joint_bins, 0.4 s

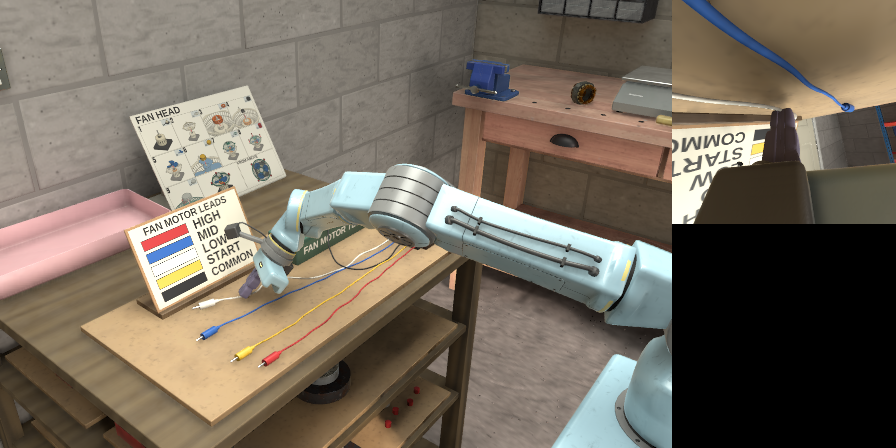R joints -20 74 -44 61 75 73 56, 796 121 834, 36 53 -76, -84 55 -1, 0. Torso joints 518. Base. Camera 18 790 1484, 57 -69 -45, -77 -64 0

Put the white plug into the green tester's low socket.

127 127 130 134 130 127 123 0 128 128 128 128
